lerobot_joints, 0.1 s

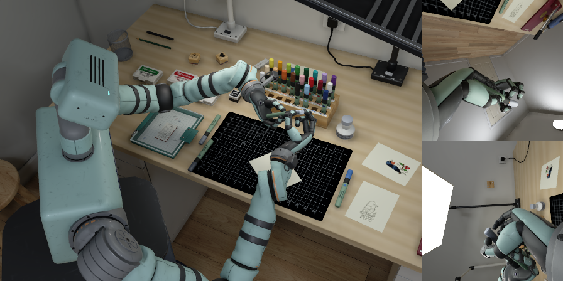R joints 46 19 -21 105 47 -25 142, 589 10 348, 17 75 63, 88 17 -44, 13, tips 15 21 91, 14 58 92, 6 37 62. L joints 48 35 -15 96 132 -66 166, 562 50 303, 32 -77 55, 23 62 75, 5, tips 12 -30 105, 17 -48 106, 3 -48 105. Torso joints 188. Camera 239 -739 1195, 11 65 -75, 96 -27 -10
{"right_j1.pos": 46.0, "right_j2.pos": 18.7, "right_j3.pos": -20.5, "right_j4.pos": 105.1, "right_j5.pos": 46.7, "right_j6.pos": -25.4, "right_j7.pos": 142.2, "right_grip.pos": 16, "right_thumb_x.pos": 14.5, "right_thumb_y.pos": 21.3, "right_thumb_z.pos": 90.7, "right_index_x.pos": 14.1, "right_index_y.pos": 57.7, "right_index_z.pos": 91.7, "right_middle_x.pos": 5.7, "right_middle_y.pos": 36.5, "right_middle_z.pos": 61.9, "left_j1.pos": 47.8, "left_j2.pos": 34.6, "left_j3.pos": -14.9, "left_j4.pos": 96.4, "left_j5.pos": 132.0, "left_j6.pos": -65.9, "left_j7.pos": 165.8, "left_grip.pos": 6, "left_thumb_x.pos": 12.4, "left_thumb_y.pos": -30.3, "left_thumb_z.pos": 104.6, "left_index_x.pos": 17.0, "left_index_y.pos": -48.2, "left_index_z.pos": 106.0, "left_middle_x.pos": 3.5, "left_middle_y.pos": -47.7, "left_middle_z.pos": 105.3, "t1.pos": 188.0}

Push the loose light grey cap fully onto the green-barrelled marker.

{"right_j1.pos": 46.0, "right_j2.pos": 18.7, "right_j3.pos": -20.6, "right_j4.pos": 105.1, "right_j5.pos": 46.7, "right_j6.pos": -25.1, "right_j7.pos": 142.1, "right_grip.pos": 17, "right_thumb_x.pos": 14.5, "right_thumb_y.pos": 21.2, "right_thumb_z.pos": 90.7, "right_index_x.pos": 14.1, "right_index_y.pos": 57.5, "right_index_z.pos": 91.0, "right_middle_x.pos": 5.7, "right_middle_y.pos": 36.5, "right_middle_z.pos": 62.1, "left_j1.pos": 47.8, "left_j2.pos": 34.6, "left_j3.pos": -14.9, "left_j4.pos": 96.4, "left_j5.pos": 132.0, "left_j6.pos": -65.9, "left_j7.pos": 165.8, "left_grip.pos": 0, "left_thumb_x.pos": 14.0, "left_thumb_y.pos": -45.4, "left_thumb_z.pos": 99.4, "left_index_x.pos": 16.5, "left_index_y.pos": -35.6, "left_index_z.pos": 101.1, "left_middle_x.pos": 3.7, "left_middle_y.pos": -43.6, "left_middle_z.pos": 103.2, "t1.pos": 188.0}
